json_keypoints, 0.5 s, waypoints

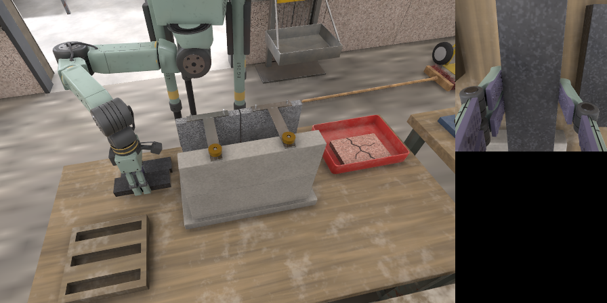R 594 -119 66, 0 0 -100, -97 -26 0, 51. Base. Camera 1032 190 711, -66 -8 -75, -8 100 -4
{"arm": {"points": [593.2, -118.6, 186.1, 628.1, -109.3, 66.2, 559.1, -128.0, 66.0]}, "base": [0.0, 0.0, 0.000]}

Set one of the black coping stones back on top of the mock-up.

{"arm": {"points": [591.4, -110.7, 389.2, 621.5, -102.9, 269.3, 561.7, -119.0, 269.2]}, "base": [-0.1, -0.2, 0.000]}
